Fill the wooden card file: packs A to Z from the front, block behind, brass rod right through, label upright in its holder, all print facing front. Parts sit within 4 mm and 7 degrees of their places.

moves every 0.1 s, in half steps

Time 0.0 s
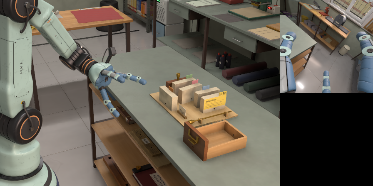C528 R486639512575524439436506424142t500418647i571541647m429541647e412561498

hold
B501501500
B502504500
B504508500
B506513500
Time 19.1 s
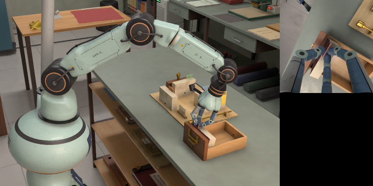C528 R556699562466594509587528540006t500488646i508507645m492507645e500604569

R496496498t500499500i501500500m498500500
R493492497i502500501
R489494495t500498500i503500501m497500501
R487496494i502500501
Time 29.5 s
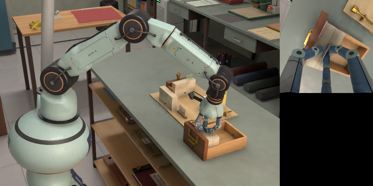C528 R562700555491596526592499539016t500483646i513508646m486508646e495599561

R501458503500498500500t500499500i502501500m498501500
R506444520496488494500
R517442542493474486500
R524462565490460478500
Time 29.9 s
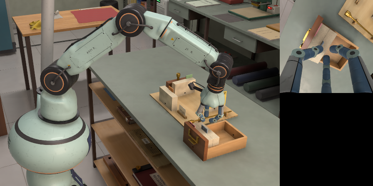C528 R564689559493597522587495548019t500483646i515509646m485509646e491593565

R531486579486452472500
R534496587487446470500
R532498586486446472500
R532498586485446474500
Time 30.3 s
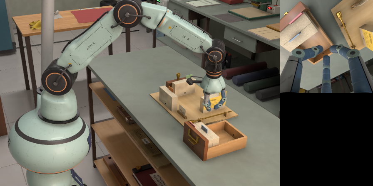C528 R571687577507599512560486579020t500482646i515509646m484509646e488589576

R534498587487446475500
R536498588486444477500
R536498588485442478500
R535498590486442481500
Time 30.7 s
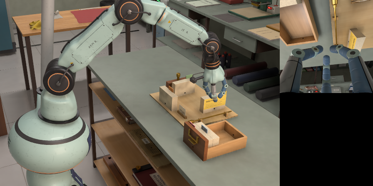C528 R579687596520598507519489597020t500482646i515509646m484509646e488589585

R536498592486442483500
R535500590485444485500
R537502590484444487500
R535510585487454490500
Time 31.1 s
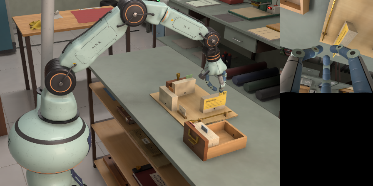C528 R588687615528596507475501597020t500482646i515509646m484509646e492595593

R531520579491468492500
R525524559495484496500
R516522538499494497500
R507514518
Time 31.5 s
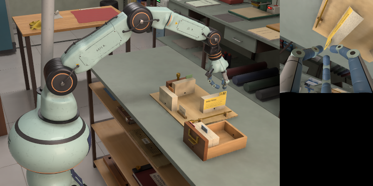C528 R593691629530595506460506592020t500482646i515509646m484509646e496603600

hold
hold
hold
R503518499
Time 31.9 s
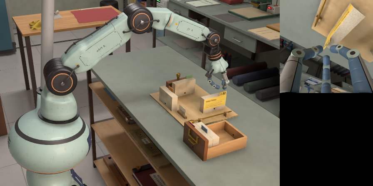C528 R593692629531595507461506592020t500482646i515509646m484509646e496603600

R504534500500498500500t500504500i496498500m503498500
R504538500
R502530501t500504500i496498500m504498500
R500518500t500504500i496497500m504498500
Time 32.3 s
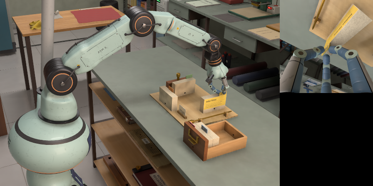C528 R594699629530595507460506591013t500486646i512508646m487508646e499607601

Rt500504500i496497500m504498500
Rt500504500i496497500m504498500
R500500500t500504500i495497500m504497500
Rt500499500i495496499m504497500
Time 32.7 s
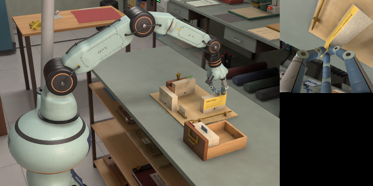C528 R594700629531595507460506591005t500489647i509506647m491506647e499607601

Rt500501500i498498499m501499500
Rt500512494i488491491m512492492
Rt500523487i477485481m523486482
R500498500t500528481i470481472m530482472
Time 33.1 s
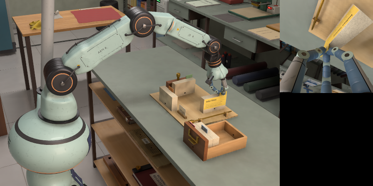C528 R594700630530595507460506591000t500491647i505505646m494504646e499607601

R500482500502500505500i472481473m528483474
R501460498504502511500i471481472m529482473
R500438496504502511500
R497422492503506508500
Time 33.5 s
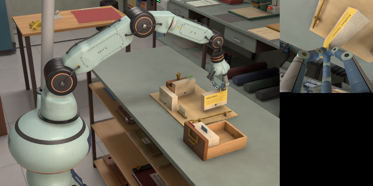C528 R594692629525596509460502592000t500492646i505505646m495504645e499607600

R493412475504522506500
R489414456501538507500
R483434438502552505500
R482460427500560504500
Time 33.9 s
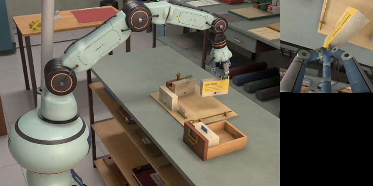C528 R592675620523597505486499599000t500492646i505505646m495504645e494599596

R480476421499564502500
R480482421500566500500
R478484421500568500500
R479488423498566499500
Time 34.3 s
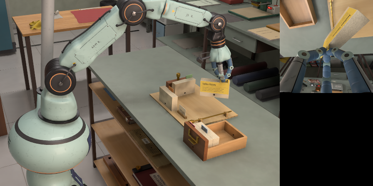C528 R587671603523597493534498594000t500492646i505505646m495504645e490592591

R480490421497566497500
R479492423498566495500
R480494421499566493500
R481498420499562493500
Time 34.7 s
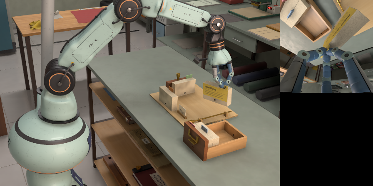C528 R582669585520596481575497566000t500492646i505505646m495504645e487588587

R477502412499552493500
R474508404498538495500
R474512399499522497500
R475514406500508500500
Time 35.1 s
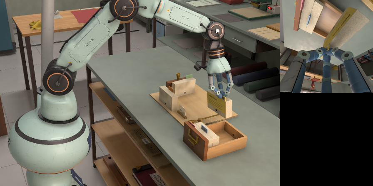C528 R577671565518595475591494541000t500492646i505505646m495504645e484585580

R480510430
R486506452
R493504475
hold
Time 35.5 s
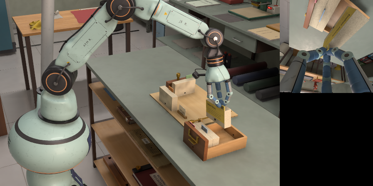C528 R574673553517595475591494540000t500492646i505505646m495504645e482583576

hold
hold
R497512501496498505500
R497526501492498509500
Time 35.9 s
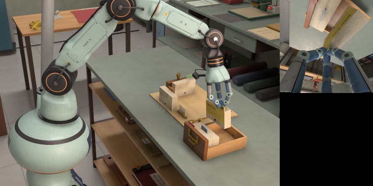C528 R574674553516595473591496541000t500492646i505505646m495504645e483584576

R499542502493498510500
R500550500
R498544499497500501500
R496534498
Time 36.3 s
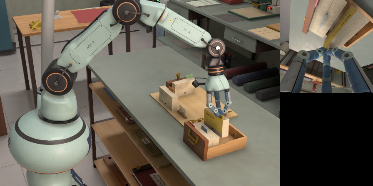C528 R573684553512595470591502542000t500492646i505505646m495504645e487588577

R497522503
R497516503
R497516503
R497516503502500501500
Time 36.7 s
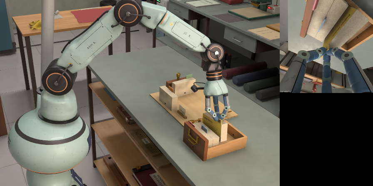C528 R573688553512595470591502542000t500492646i505505646m495504645e489589577

R497516501504500502500
R501518498504500502500
R503522493507500503500
R505524489510500507500
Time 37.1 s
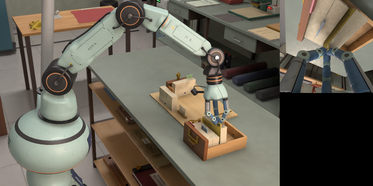C528 R573693553510596473591502542000t500492646i505505646m495504645e490591576

R503526488510500507500
R502524490508500506500
R497518492506500502500
R495512496
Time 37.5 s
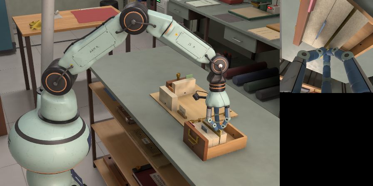C528 R573698551506597478591504542000t500492646i505505646m495504645e494595573

R494508498
R496508498
hold
hold
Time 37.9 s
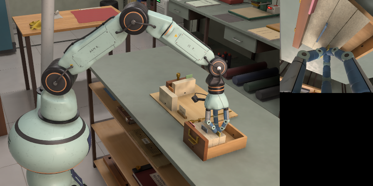C528 R572700551507597479591503542000t500492646i505505645m495504645e494595573

hold
Rt500514492i484489488m516490489
Rt500501500i499500500m501500500
Rt500498500i502501500m498501500
Rt500496500i503502500m497502500
Rt500494499i506503499m495502499
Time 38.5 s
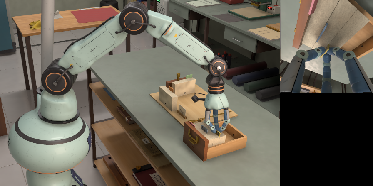C528 R572700551507597479591503542005t500488646i507507646m492506646e494595573

Rt500493499i506502500m495502500
Rt500496500i506501501m495502501
R500496500
R500476500t500501501
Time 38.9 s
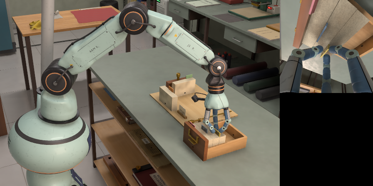C528 R572699551506597479591503542016t500483646i513508647m487508646e494595573

R498454504500502500500t500499500i502501500m497501500
R496442524505510498500t500499500i502501500
R495446550509518495500
R495464572512524492500
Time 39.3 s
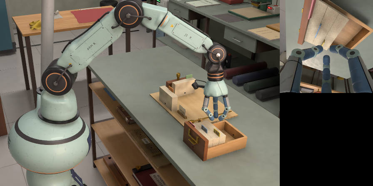C528 R571688558508598482594499533019t500482646i515509647m485509646e489590575

R493488586515530491500
R491500590515532491500
R493498591516534489500
R492498593517534492500
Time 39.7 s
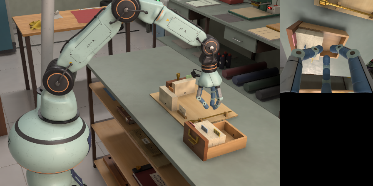C528 R570687578512599490599489508020t500482646i515509647m484509646e486586581

R491498592517532492500
R491500592517532492500
R492500593516534494500
R492500594515534496500
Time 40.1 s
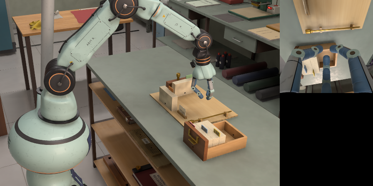C528 R568687599515599498597485481020t500482646i515509647m484509646e483585587

R492498594515534496500
R492498594515534496500
R492498594517534496500
R491500596517534496500
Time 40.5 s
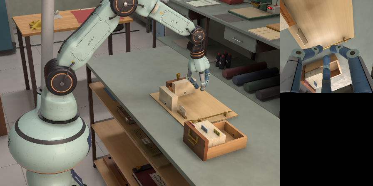C528 R566686620518598504588485455020t500482646i515509647m484509646e482585594

R491500596516534498500
R492500594515534500500
R492500594515534500500
R492498594515534500500
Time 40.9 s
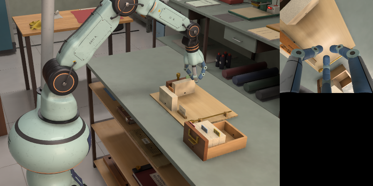C528 R565686641521597509573491432020t500482646i515509647m484509646e481587601

R491498596514534502500
R491500596516534503500
R491502596516534503500
R492510593514528504500
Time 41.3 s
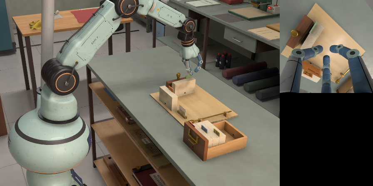C528 R563686662522597514554501416020t500482646i515509647m484509646e482591610

R492518588510522502500
R495524567506512501500
R495524546
R498514521503500499500
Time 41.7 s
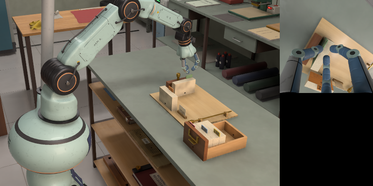C528 R562691675522596516547504412020t500482646i515509647m484509646e484597618

R499504506
hold
hold
R499514497
R497526497
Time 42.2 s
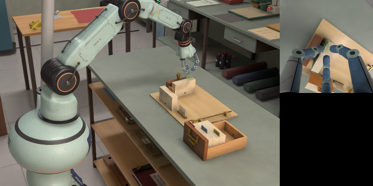C528 R562692675522596517547504412020t500482646i515509647m484509646e484598618

R498528499
R500526500t500505500i496497500m503498500
R500524500
R500520500500502500500i495497500m503498500
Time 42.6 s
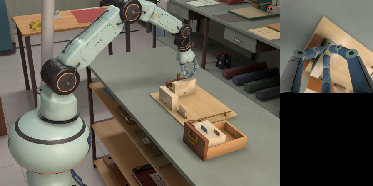C528 R562698675522596517547504412014t500486646i513507647m486508646e485600619

R498514499t500505500i495497500m504498500
Ri495497500m504498500
Rt500505500i495497499m504498500
Rt500499500i500500499m504497500
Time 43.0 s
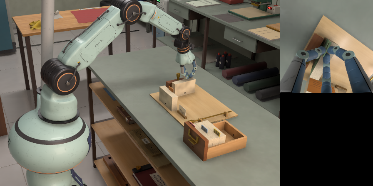C528 R561700675522596516546504411006t500489647i509506648m490506647e485600619

Rt500499500m504497500
Rm504497500
Rm505497500
Rt500507496i493495496m507495495
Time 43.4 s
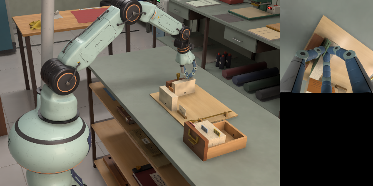C528 R561700675522596516546504411005t500488647i509506646m493505648e485600619

R502498501497500501500t500517490i481488487m518488485
R502484501495500502500t500526484i471483476m527483474
R500466500492500503500t500526483i471483474m529482472
R500446500492500503500
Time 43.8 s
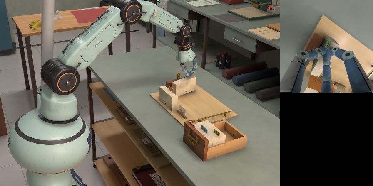C528 R562697675521597513546502411000t500491646i506504644m496504645e485600620

R499430502
R499410502497498501500
R499400497497498503500
R502400486495494502500
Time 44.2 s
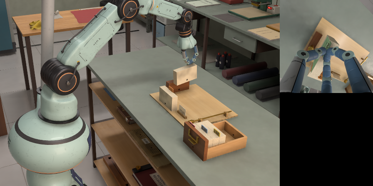C528 R561678675519598510547500412000t500491646i506504644m496504645e482596618

R505414469495488502500
R508444447497476501500
R510480428499468502500
R512498418499466502500
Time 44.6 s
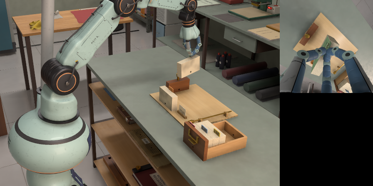C528 R563666664517598512561499421000t500491646i506504644m496504645e480590611

R513500416499464502500
R513502416499464502500
R512502418500464500500
R512502418498464499500
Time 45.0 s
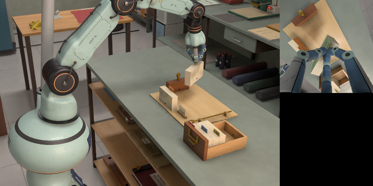C528 R565667646513598516580500440000t500491646i506504644m496504645e480586602

R513500416498464499500
R510502417500464500500
R511502420500466500500
R512502418500464500500
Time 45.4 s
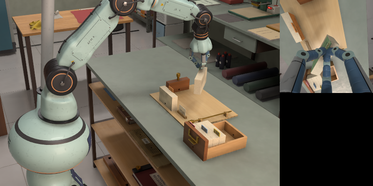C528 R567667628509598520593499463000t500491646i506504644m496504645e481584594

R512502418500464500500
R512502418500464500500
R513502416501464498500
R511502415501464498500
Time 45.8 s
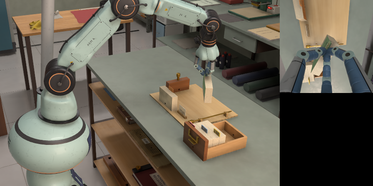C528 R570668611504597523599499490000t500491646i506504644m496504645e484586586

R510502417501466498500
R512502418501464498500
R511502420503464499500
R511502420503466499500
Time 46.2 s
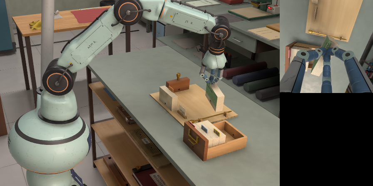C528 R572669593498597525599497517000t500491646i506504644m496504645e489589578

R512502418503466497500
R513510416502470496500
R512518418501476498500
R509518434500486500500
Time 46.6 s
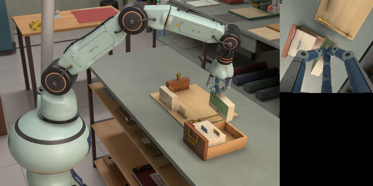C528 R575671575494596527592495538000t500491646i506504644m496504645e494595570

R507516455
R501510478
hold
hold
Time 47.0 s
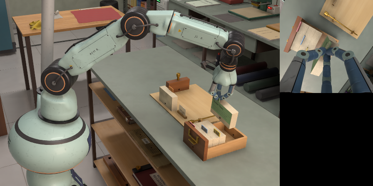C528 R575673569494596527591495540000t500491646i506504644m496504645e495598567

hold
R500514500495502502500
R500532500491504505500
R500544500493502506500
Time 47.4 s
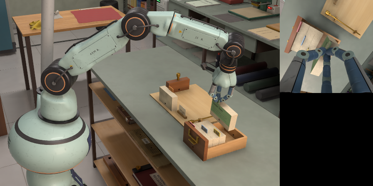C528 R575677569492597524592498539000t500491646i506504644m496504645e496599568

R500548500
R500542500
R498532499
R499522497
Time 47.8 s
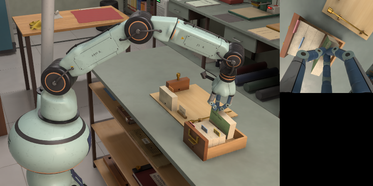C528 R575686568490597522592500539000t500491646i506504644m496504645e498602568

R500518496
R500514496
R500514496
R501516498498500499500
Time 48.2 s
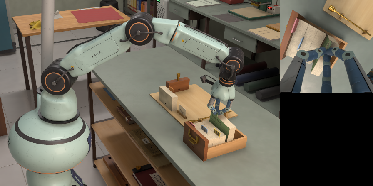C528 R575690567491597522592500539000t500491646i506504644m496504645e499603567

R498518504494500499500
R497520507492500499500
R496524509491500496500
R494526508489500495500
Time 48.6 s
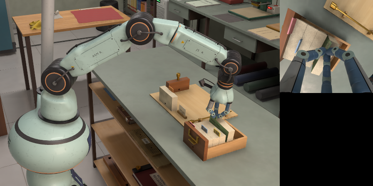C528 R574695569492598517592501539000t500491646i506504644m496504645e499603569

R492522509488500497500
R493516506
R494510499
R494510498
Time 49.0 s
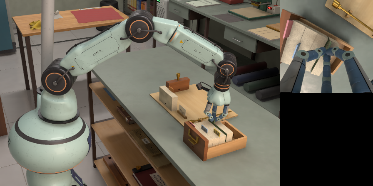C528 R573699570493599512592502539000t500491646i506504644m496504645e499602571

R496508498
R498504499
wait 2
Rt500513492i485491489m516490488
Rt500501500i499500500m501500500
Rt500498500i502501500m498501500
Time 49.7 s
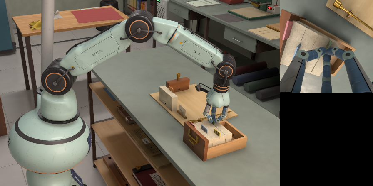C528 R572700569493599512592502539000t500490646i506504645m495504646e499602571

Rt500496500i503502500m497502500
Rt500495500i504502500m493503500
Rt500494500i505502501
Rt500497500m494502500
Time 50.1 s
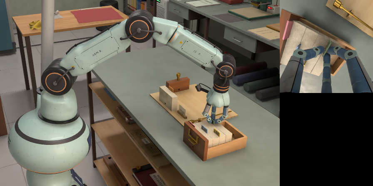C528 R572700569493599512592502539011t500484646i510507645m490507646e499602571

R500494500i503501501m496501500
R500476500i502501501
R498456504498496499500t500499501i503502501m497501501
R492446514498482495500
